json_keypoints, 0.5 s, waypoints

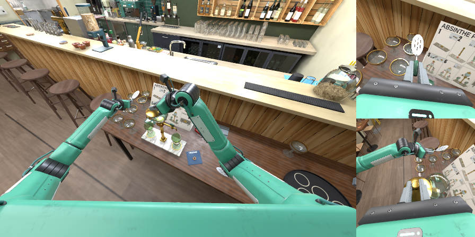R 552 127 435, 36 73 -58, 90 -44 -1, 19. L 800 363 255, 84 -15 -52, -17 -99 0, 11. Base. Camera 135 3 816, 67 1 -74, 1 -100 0
{"right": {"points": [509.3, 38.7, 504.0, 534.6, 135.3, 434.7, 569.3, 118.2, 434.4]}, "left": {"points": [699.4, 380.7, 317.4, 797.8, 347.6, 255.2, 803.1, 378.4, 255.0]}, "base": [0.0, 0.0, 0.000]}

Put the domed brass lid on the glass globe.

{"right": {"points": [570.6, 33.9, 492.4, 604.6, 126.3, 423.1, 622.5, 117.5, 423.0]}, "left": {"points": [699.5, 380.4, 317.6, 798.8, 352.8, 255.3, 802.2, 372.7, 255.3]}, "base": [0.0, -0.2, 0.000]}
